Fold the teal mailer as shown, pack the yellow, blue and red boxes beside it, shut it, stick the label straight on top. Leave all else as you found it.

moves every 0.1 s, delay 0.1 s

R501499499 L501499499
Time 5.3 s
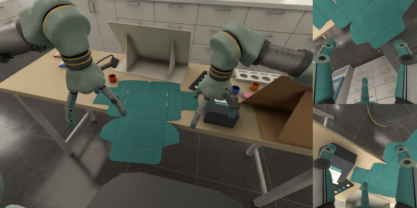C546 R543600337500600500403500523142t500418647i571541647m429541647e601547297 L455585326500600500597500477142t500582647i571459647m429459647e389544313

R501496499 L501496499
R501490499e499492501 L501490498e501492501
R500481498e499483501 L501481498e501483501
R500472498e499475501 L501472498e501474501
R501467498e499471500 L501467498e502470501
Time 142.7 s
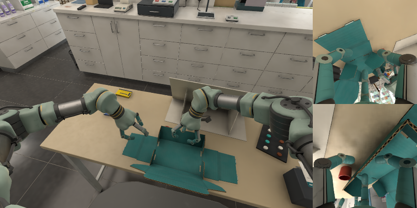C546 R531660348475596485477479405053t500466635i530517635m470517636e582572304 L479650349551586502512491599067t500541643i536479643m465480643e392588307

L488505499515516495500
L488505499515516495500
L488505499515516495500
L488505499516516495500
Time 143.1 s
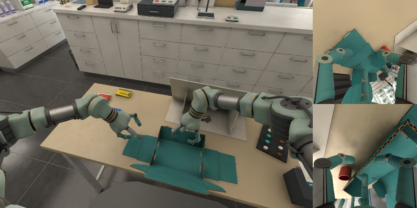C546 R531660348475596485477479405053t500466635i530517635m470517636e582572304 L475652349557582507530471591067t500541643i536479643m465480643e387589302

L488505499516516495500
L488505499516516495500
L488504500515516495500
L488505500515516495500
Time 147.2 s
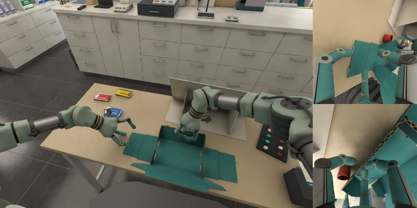C546 R531660348475596485477479405011t500472632i506502632m495501632e582572304 L467656349570571511554438557067t500541643i536479643m465480643e380590294

Ri497500501
hold
Rm502501499
Rt500498501
Rt500501500i491495493m510496493
Rt500508496i485492486m517492486
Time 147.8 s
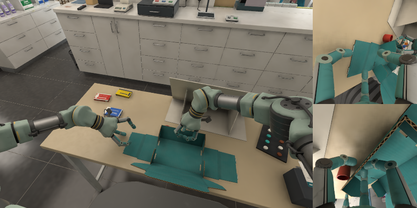C546 R531660348475596485477479405012t500471633i505502633m493502633e582572304 L467656349570571511554438557067t500541643i536479643m465480643e380590294

Rt500513493i481490480m520490480
Rt500496501i500503501m502503501
Rt500503502i497503500m504504500
Rt500509499i490499494m511500494
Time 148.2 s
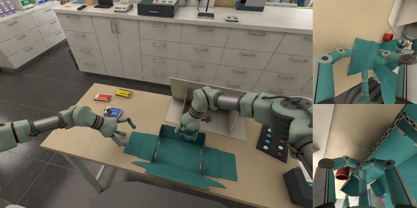C546 R531660348475596485477479405009t500475632i505500632m493500633e582572304 L467656349570571511554438557067t500541643i536479643m465480643e380590294

Rt500517493i482493484m519493484
Rt500515491i479491480m522491480
Rt500513492i479490481
Rt500512493
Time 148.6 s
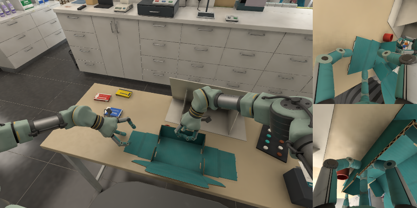C546 R531660348475596485477479405001t500484630i504500632m494500632e582572304 L467656349570571511554438557067t500541643i536479643m465480643e381590294

Ri478490481m522491481
R500500498
R500500497t500512493
R500500496m523490480
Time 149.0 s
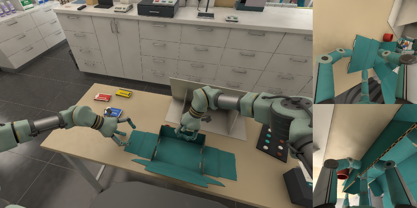C546 R531659348475596485477479405001t500485631i504500633m494500633e582572304 L467656349570571511554438557067t500541643i536479643m465480643e381590294

R500500495
R499500495t500512492i477489479m523490479
R499500495
R499500495
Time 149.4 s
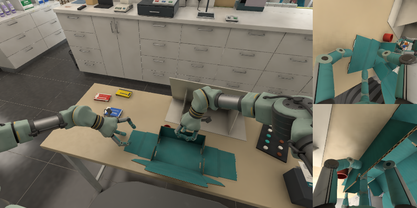C546 R531659347475596485477480405001t500485631i504500633m495500633e583571304 L467656349570571511554438557067t500541643i536479643m465480643e380590294

R500500494
hold
hold
hold
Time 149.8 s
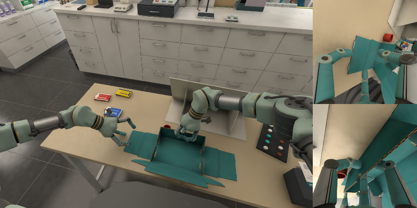C546 R530659346475596485477480405001t500485631i504500633m495499634e584571304 L467656349570571511554438557067t500541643i536479643m465480643e381590294

R500500497
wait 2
R500496496503500499500
R500488493509501497500
R499480490514501496500
R498474487516502496500
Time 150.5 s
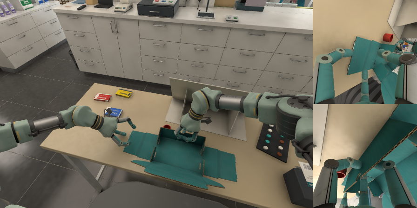C546 R530657345477597491476486404001t500485631i504500633m495499634e588566303 L467656349570571511554438557067t500541643i536479643m465480643e381590294

R497475485517502496500
R497476484517502496500
R496481486513501497500e505476499
R498488491507501499500
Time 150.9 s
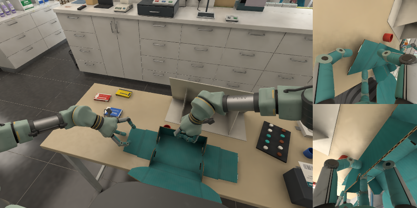C546 R529649341482598513474508404001t500485631i504499633m495499634e593556301 L467656349570571511554438557067t500541643i536479643m465480643e380590294

hold
hold
R500499499500500500500
hold
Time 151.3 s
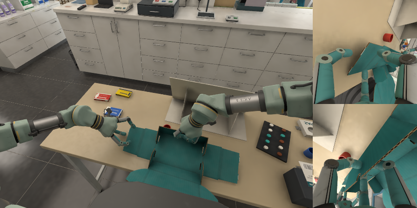C546 R529647340483597516474511404001t500485631i504499633m495499634e593554301 L467656349570571511554438557067t500541643i536479643m465480643e380590294

R500499498
hold
L505500501502500500500
L512503505503500500500
L519504505504500499500
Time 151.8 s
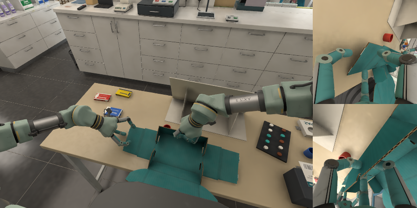C546 R529647340483597516474511404001t500485631i504499633m495499634e593554302 L467656350570571512554437556067t500541643i536479643m465480643e381590295

L523503502
L524501496
L524499493
R501502501498500500500 L524498492
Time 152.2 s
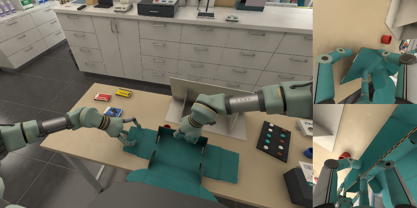C546 R529647340483597516474511404001t500485631i504499633m494499634e593554301 L475657350570570514554435554067t500541643i536479643m465480643e385594297

R503507505494499501500 L524498492
R503512508490499503500 L520498493
R504515510488499504500 L512498495
R503512508490499503500
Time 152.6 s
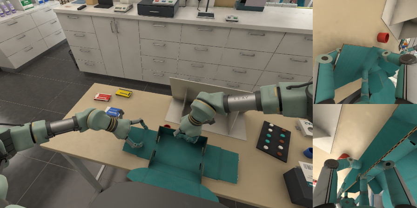C546 R529650342481598508474503403001t500485631i504500633m494499634e591558302 L482657348570570514554435554067t500541643i536479643m465480643e388596299

hold
hold
hold
Li499501500
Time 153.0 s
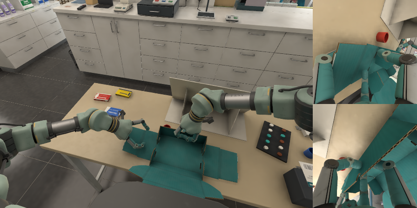C546 R530653343479598501475495403001t500485631i504499633m495499634e590561302 L483657348570570514554435554067t500541643i537479643m465480643e388596298

hold
Rt500507496i487494490m513495490
Rt500499500i499500500m501500500 Li498501501
Rt500498500i501501500m499501500
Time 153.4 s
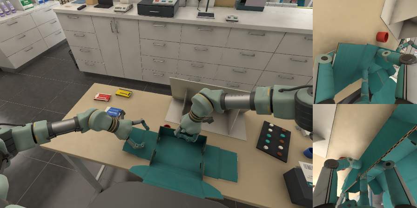C546 R530653343479598501475496403002t500484631i505499634m494499634e590561303 L483657348570570514554435554067t500541643i537479643m465480643e388596299

Rt500497500i502502500m498501500
R500499498t500497500i502502499m498502499 L501499499i498501500
Rt500492501i508506499m492506499
Rt500486502i517512499m484512498
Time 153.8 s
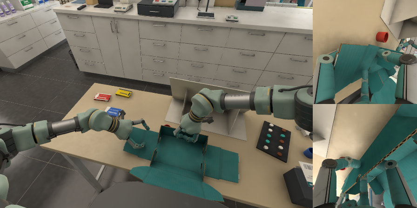C546 R530653343479598501475496403011t500479632i508502633m490502634e589561303 L483657348570570514554435554066t500541643i535480644m465480643e388596299

Rt500486504i518512499m483513499 Li500500499
Rt500492502 Li501500499
Rt500499501i506505500
Rt500503499m498502500
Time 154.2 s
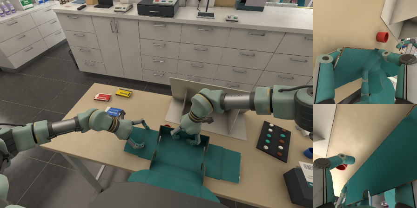C546 R530653343479598501475496403046t500467635i525514633m474514633e589561303 L483657348570570514554435554066t500541643i535480643m465480643e388596299

Rt500503498
hold
hold
hold
hold
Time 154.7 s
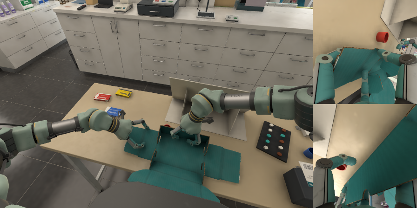C546 R530653343479598501475496403045t500470633i526515633m474515633e589561303 L483657348570570514554435554066t500541643i536480643m465480643e388596299

hold
hold
hold
hold
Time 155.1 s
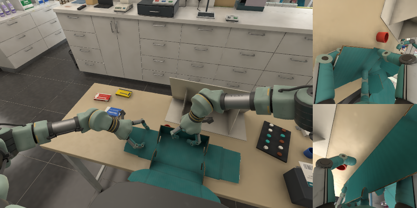C546 R530653343479598501475496403045t500470633i526515633m474515633e589561303 L483657348570570514554435554066t500541643i536480643m465480643e388596299

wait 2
R502492498
R504481498
R506471499
R507467498
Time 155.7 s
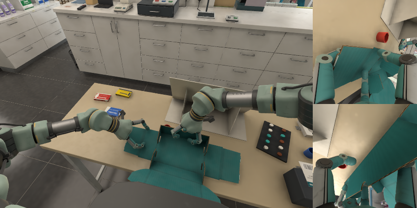C546 R531648343479598501475496403045t500470633i526515633m474515633e591557302 L483657348570570514554435554066t500541643i536480643m465480643e388596299

R507472498
hold
R502494498
hold
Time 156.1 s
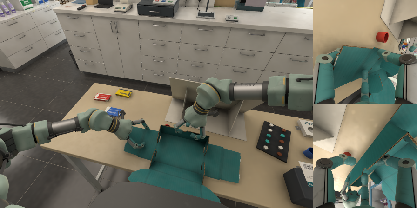C546 R532641343479598501475496403045t500470633i526515633m474515633e593553301 L483657348570570514554435554066t500541643i536480643m465480643e388596299

hold
hold
R501494491498508500500t500502500i496498500m504498500
R502489482496515500500t500510500i490494500m511494500
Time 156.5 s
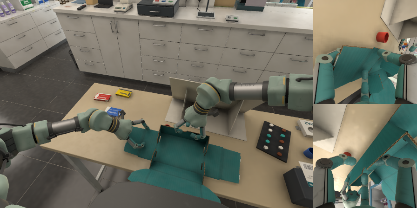C546 R532641342479598501473495404043t500470633i525515633m474515633e594552301 L483657348570570514554435554066t500541643i536480643m465480643e388596299

R503483476495520499500t500511500i490494500m511494500
R503481474495521499500t500512500i489493500m511494500
R502483475495521499500t500509500i494496500m505497500
R502491477494522499500t500502500i495497500m505497500
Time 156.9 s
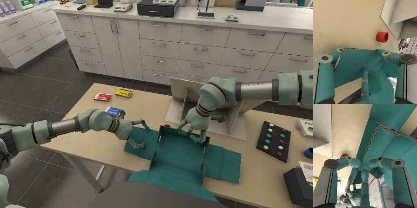C546 R533635334481598500450490414016t500484633i513508633m486508633e598547299 L483657348570570514554435554066t500541643i536480643m464480643e388596299

R501506480494522499500t500498499i497498498m503498498
R501519484494520499500t500503496i490494493m510494493
R501519490496514500500t500504500i498499500m502499500
Rm500500502
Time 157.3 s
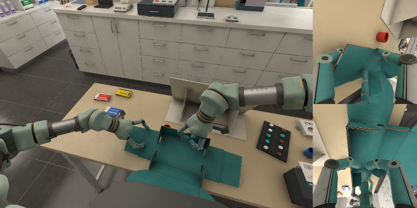C546 R533639329481598498430485430004t500487631i507504630m492504630e599550298 L483657348570570514554435554066t500541643i536480643m464480643e388596299

R501501498i502502502m498501502
R501501498t500504497i494497496m506496496
R501514498t500502500i501500500m499500500
R501529498e493519504
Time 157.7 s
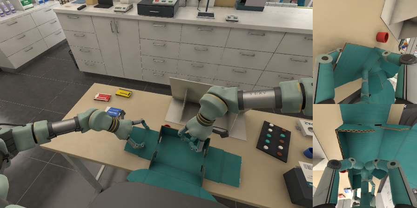C546 R533641329481598498429485431002t500490631i507504631m493503631e599552298 L483657348570570514554435554066t500541643i536480643m464480643e388596299

R501540498m498502502
R501542499i501501501
R501541499
R500538498
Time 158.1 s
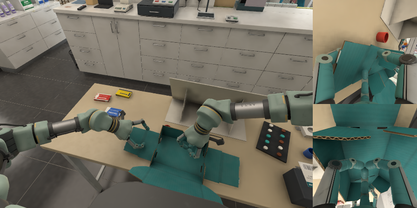C546 R533657328481598498429485431005t500489632i509505632m491505633e597562299 L483658348570570514554435554066t500541643i536480643m464480643e388596299

R500533498
R500528498
R501521499 Li500499501
R501516499
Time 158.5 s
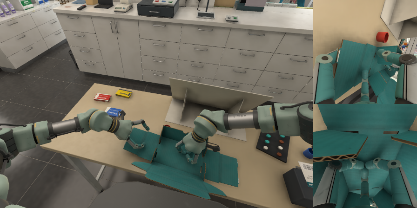C546 R533668329481598498429485431005t500490631i509505632m491505633e594570299 L483658348570570514554435554067t500541643i536479643m464480643e388596299

R501509498
Rt500497503i501500502
Rt500496504 Li499501500
Ri502500503
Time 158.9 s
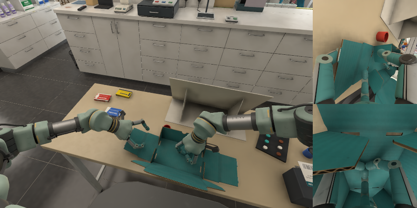C546 R533668330481598499429485431004t500491630i508506631m491505632e594571300 L483658349570570514554435554067t500541643i536479644m464480643e388596300

Rt500495505
Rt500495506 L501497499499500501500
Rt500494506i502500504 L502491500493501503500i499501499
Ri503500504 L503485501486502504500
Rt500493507 L505480502480502506500
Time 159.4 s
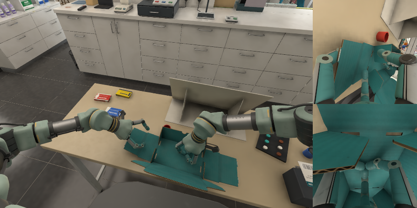C546 R533668330481598499429486431004t500491630i508505631m491505633e594571300 L483657349569572510555439557066t500542643i536479644m464480643e390595302

Rt500493507i503500504 L505479501478502506500
Rt500492508i504500505 L505477501478502507500
L505477501480502506500
Rt500491508 L510473498486501504500
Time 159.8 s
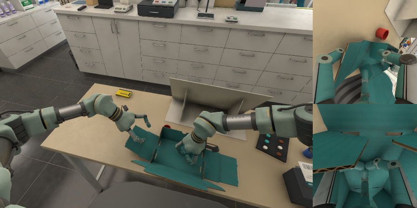C546 R533668329481598498429485431004t500491631i508505632m491505633e594571300 L484650349564576489560460569067t500542643i537479643m464480643e396590311

Rt500491508 L515470494493501502500
L521469490i498501500
Rt500490509i505501505 L526471489i497501500
R501509498 L530475488
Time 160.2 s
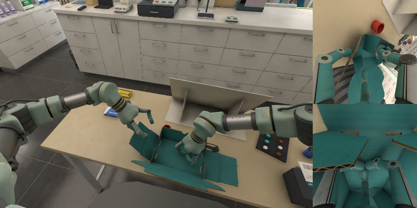C546 R533668329482598498429486431004t500491631i508505632m491505633e594571300 L490640347562576481562468572067t500542643i537479644m464480643e399586315

Rt500489509 L533479487
Ri506501505 L534484486
Rt500488509 L536489486500500501500
L537494487501500504500i497501499
